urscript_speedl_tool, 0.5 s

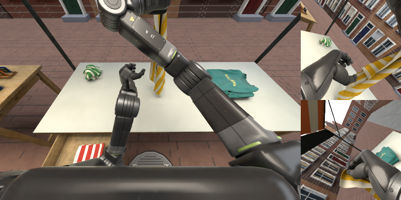R 44 38 510, 23 -14 96, 97 0 -23, 0, tips 12 37 125, 21 49 125, 4 51 128, -13 46 121, -28 49 109. L -57 296 394, 53 18 83, 84 0 -54, 40, tips 15 -20 124, 21 -74 125, 4 -75 125, -13 -75 122, -27 -77 109. Base. Head 0 54. Camera 1446, 0 81 58, 100 0 0

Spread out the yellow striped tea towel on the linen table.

speedl(in_tool([-0.001, 0.024, 0.010, 0.00, -0.16, 0.01]), a=5) # right
rq_move(255) # right
set_thumb([0.000, 0.000, 0.000]) # right
set_index([0.000, 0.000, 0.000]) # right
set_middle([0.000, 0.000, 0.000]) # right
set_ring([0.000, 0.000, 0.000]) # right
set_little([0.000, 0.000, 0.000]) # right
speedl(in_tool([0.000, 0.009, 0.014, -0.10, 0.08, 0.00]), a=5) # left
rq_move(149) # left
set_thumb([0.000, 0.000, 0.000]) # left
set_index([0.000, 0.000, 0.000]) # left
set_middle([0.000, 0.000, 0.000]) # left
set_ring([0.000, 0.000, 0.000]) # left
set_little([0.000, 0.000, 0.000]) # left
set_base([0.000, 0.000, 0.000])
set_head([0.00, 0.00])
